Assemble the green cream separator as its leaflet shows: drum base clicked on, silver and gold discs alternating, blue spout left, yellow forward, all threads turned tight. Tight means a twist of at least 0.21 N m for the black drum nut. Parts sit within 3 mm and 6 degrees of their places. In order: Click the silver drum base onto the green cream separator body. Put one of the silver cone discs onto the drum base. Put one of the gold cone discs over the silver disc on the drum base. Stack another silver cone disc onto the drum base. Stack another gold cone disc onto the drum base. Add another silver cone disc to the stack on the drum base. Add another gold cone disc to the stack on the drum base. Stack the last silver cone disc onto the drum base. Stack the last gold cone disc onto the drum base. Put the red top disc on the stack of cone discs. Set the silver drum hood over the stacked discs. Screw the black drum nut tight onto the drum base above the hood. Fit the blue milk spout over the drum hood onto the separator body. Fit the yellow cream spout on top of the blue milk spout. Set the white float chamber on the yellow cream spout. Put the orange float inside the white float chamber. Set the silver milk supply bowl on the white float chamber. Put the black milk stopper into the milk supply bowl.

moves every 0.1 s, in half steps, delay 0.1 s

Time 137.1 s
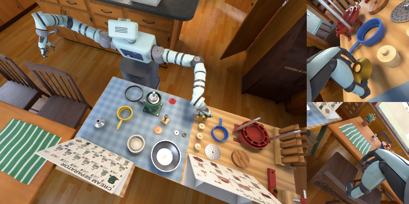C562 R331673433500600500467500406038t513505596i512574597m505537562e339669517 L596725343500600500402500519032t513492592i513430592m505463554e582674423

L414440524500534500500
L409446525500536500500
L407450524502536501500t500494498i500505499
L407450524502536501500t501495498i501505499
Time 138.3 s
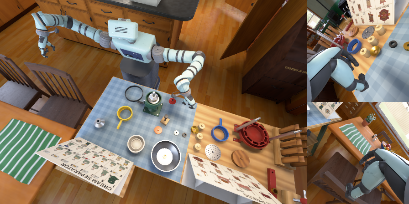C562 R331673433500600500467500406038t513505596i512574597m505537562e339669517 L564705351500600500419500559012t514480591i515446592m505463562e584671429

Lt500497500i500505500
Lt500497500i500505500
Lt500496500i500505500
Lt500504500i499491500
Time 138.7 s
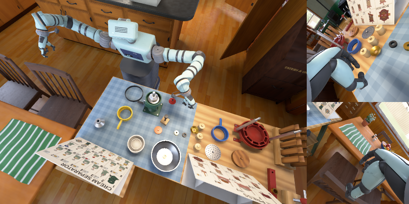C562 R330673433500600500467500406038t513505596i512574597m505537562e339669517 L564705351500600500419500559006t514476591i515451592m505463562e584671429

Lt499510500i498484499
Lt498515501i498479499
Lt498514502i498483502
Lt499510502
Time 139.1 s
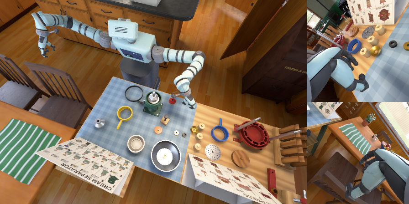C562 R330673433500600500467500406038t513505596i512574597m505537562e339669517 L564705351500600500419500559019t514483591i514439591m505463562e584671429

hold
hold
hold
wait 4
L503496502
